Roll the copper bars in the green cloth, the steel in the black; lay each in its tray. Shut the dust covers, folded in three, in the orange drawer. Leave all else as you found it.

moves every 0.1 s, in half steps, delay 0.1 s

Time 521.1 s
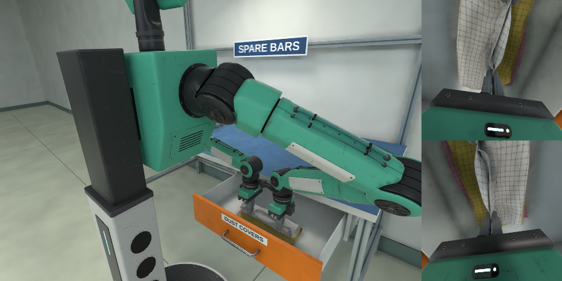C521 R555658428499600500569500572004e588563350 L532657453500600500431500428003e468588518

L498498501
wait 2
R496502498501500497500 L496502500502500499500
R496506498 L495506499
R494506497501500497500 L494508497502500499500
R494506497 L494508497
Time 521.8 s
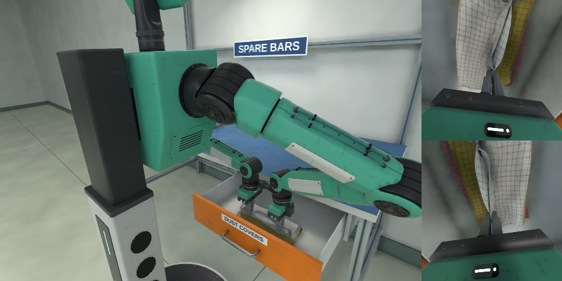C521 R555659427501600501569499572004e587564350 L531658453500600501431501428003e468588518

R495506496502500499500 L494508497501500497500
R496508498503500498500 L495508499501500497500
R496508498502500496500 L493508500502500499500
R496506498 L495508499502500499500
R496506498 L495508499
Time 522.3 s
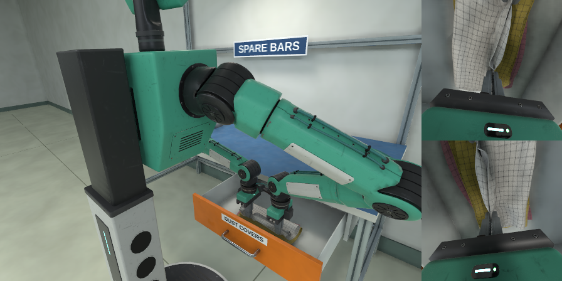C521 R554662427503600503569496572004e586565349 L530661452502600502431503427003e467590517

R496508498 L495508499502500499500
R496510498 L497508499
R496508498 L497508499
R499508498 L497510499
R500510500 L497510502
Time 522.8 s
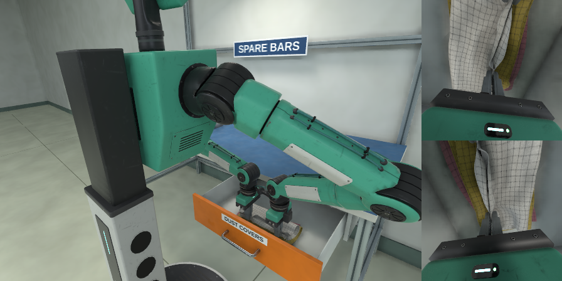C521 R553664426502600503569496572004e586566350 L530664451502600503431504427003e467590516

R498494501 L498494501
L498490501
hold
hold
hold
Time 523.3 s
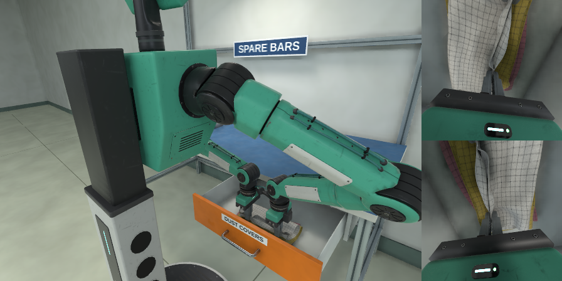C521 R553664426503600503569496572004e586566350 L530663452502600503431504427003e467590516

L498498501
R499500498 L497498499
R495500496 L495498499
R493498492499500498514 L492500495500500500514
R493498492499500498507 L491500493500500500507
R492498495 L491498493500500500515
R491498496500500500504 L491498493
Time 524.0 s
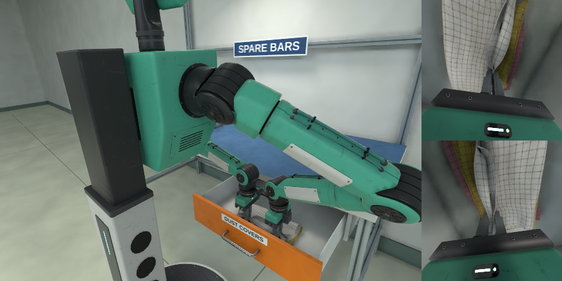C521 R552664425503600502569496572012e585566349 L529663450502600503431504427003e466591516

R491498493500500500514 L492498495500500500523
R491498493 L492498495
R491498493500500500508 L491500493499500498507
R492500495 L491500493
R492500495500500500507 L491498493500500500508
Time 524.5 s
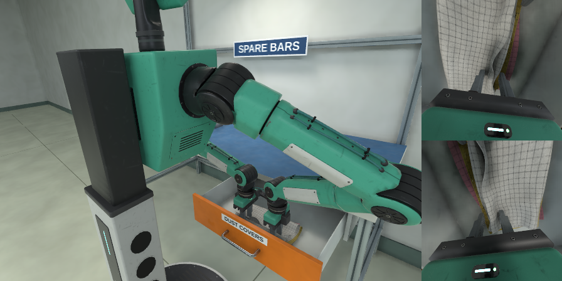C521 R550664423503600502569496572034e585566348 L527664449503600502432504427033e465592516

R491498493 L491498493
R493498492502500499508 L491498493500500500507
R492498495 L491498493
R494498497500500500507 L495498496500500500508
L496498498
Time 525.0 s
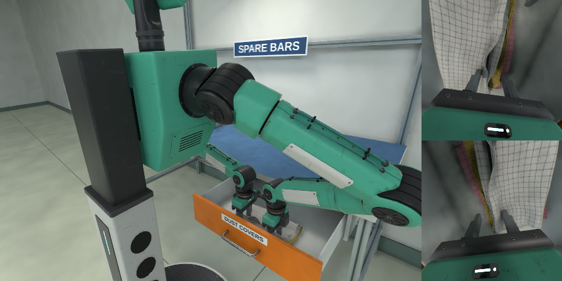C521 R549664422503600503569496572056e585566347 L525663447502600503432503427056e465592515

hold
hold
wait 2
R498490501 L499492503
R499482503 L501482502
R501474502 L501476502
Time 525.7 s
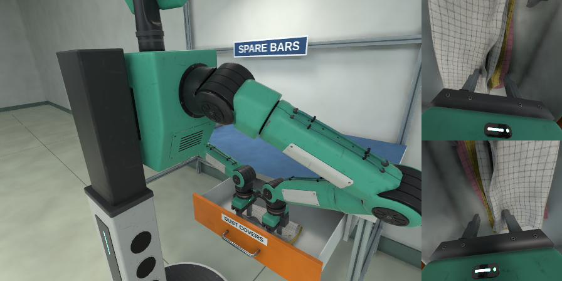C521 R549663422503600503569496572056e585565346 L525662447502600503432504427056e465592516

R501470502 L501472502
R502468503 L500468504
R503468505 L504466507
R508474514 L510472513
R516482519 L516482519
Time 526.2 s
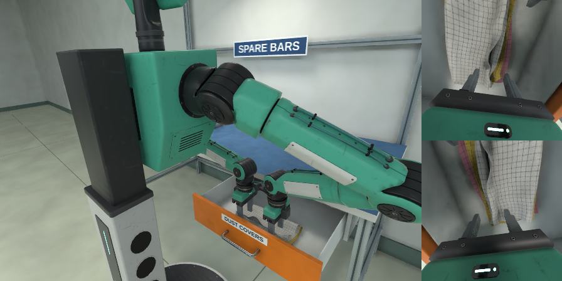C521 R550655423503600503569496572056e586562346 L527654449502600503432504427056e467589518

R519488521 L518490519
R518492519 L518492519
R515494517 L516492516
R510494513 L510494513
R504496507 L504498507
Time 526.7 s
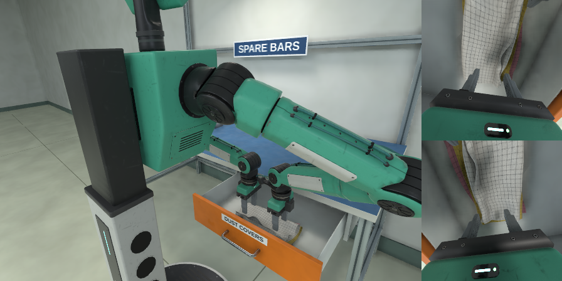C521 R555653428503600503569496572056e588561348 L532652454502600503432503427056e468587520

hold
hold
hold
R502500503498500501488 L501500502498500501488
R505500509498500504468 L506500506497500502468
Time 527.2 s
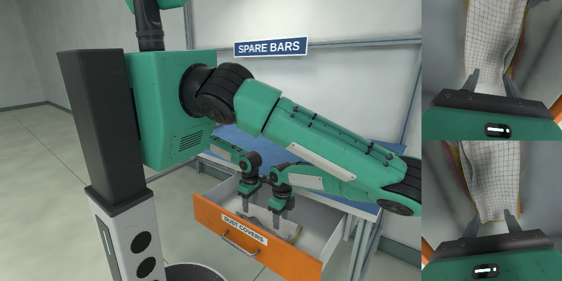C521 R556653429503600502569497572050e588562349 L532652454502600502432503427045e468587520

R509500511496500505500 L508502509495502503500
R510502513496500505478 L510502513496502505483
R510506513494500506500 L510506513496500505500
R509510511494500506500 L511510510496500505500e507494500
R506516506 L506516506
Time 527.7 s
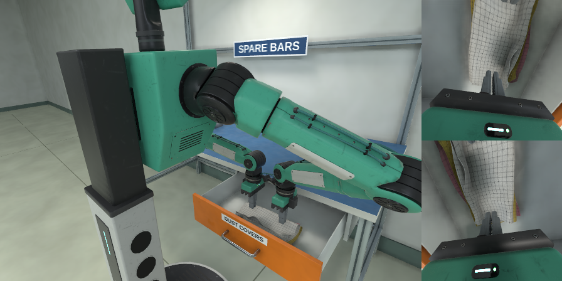C521 R559655432497600497569504572003e589563353 L536654457497600498431497428005e469586520

R501520502 L501520502
R497522499 L496522500
R497522499 L497522502
R498522501 L498522501
R498520501 L499520498
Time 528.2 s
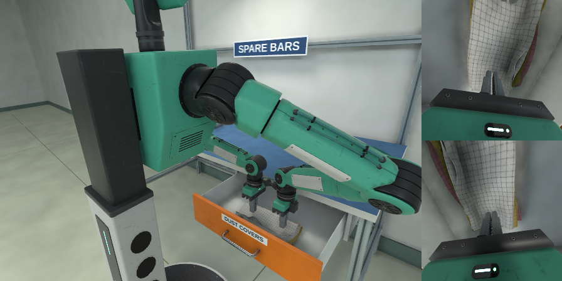C521 R559661433497600497569504572003e588566355 L536661458497600498431496428005e468588518

R497514499 L499514498
R497510499 L498510501
hold
R498500501
L498500501
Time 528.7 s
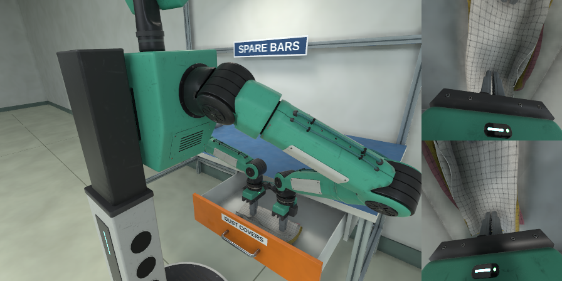C521 R559664433497600497569504572003e587567355 L536663458497600498431496428005e468589517

hold
L497498499
hold
R498500501 L497500499
hold
R497502499 L497502499
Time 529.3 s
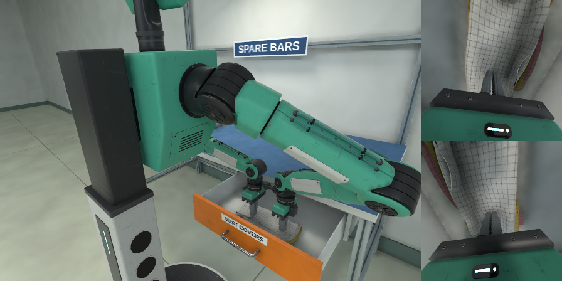C521 R559664433497600497569504572003e587567355 L536664458497600498431496428005e468589517

hold
R497500499 L498502501500500500497
R497500499
R497502499 L497502499500500500505
R497502499 L496502498499500498507
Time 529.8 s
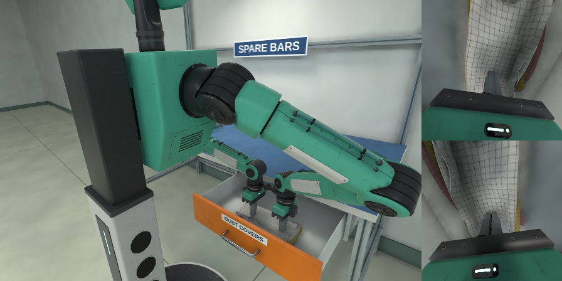C521 R559665433497600497569504572003e587568355 L536665458497600498431496428007e468589517

R495500496 L494502494
R491500493500500500509 L491500493500500500509
R490502492 L491498493
R490502492500500500509 L491498493500500500514
R490502492 L491498493
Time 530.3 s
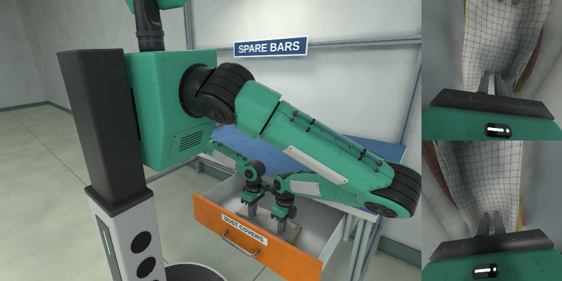C521 R558666431497600497569504572021e587568354 L534665456497600497431496428021e467590517

R493500492499500498508 L491498493500500500508
R493500492 L491498493
R491502493500500500509 L491498493500500500509
R490500492 L491498493
R490500492498500501510 L491498493500500500509
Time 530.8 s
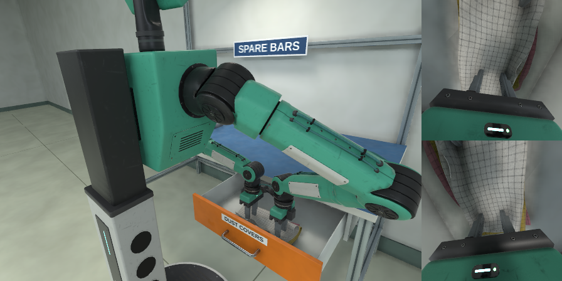C521 R556665429497600498569504572037e586568353 L533665454497600497431496428038e467590516

R490502492 L491498493
R490502492500500500509 L491498493500500500508
R490500492 L491498493
R489502490498500501510 L491500493500500500509
R489502490 L491500493
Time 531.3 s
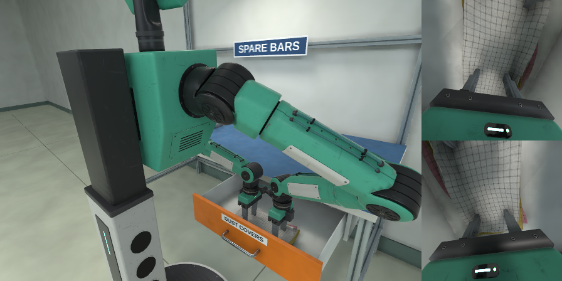C521 R554665428497600498569504572063e586567352 L531665452497600497431496428064e466591516

R489502490498500501510 L491498493500500500509
R491502489 L491498493
R492502491500500500509 L491500493500500500509
R490500492 L491498493
R494500494497500499509 L493498492500500500508
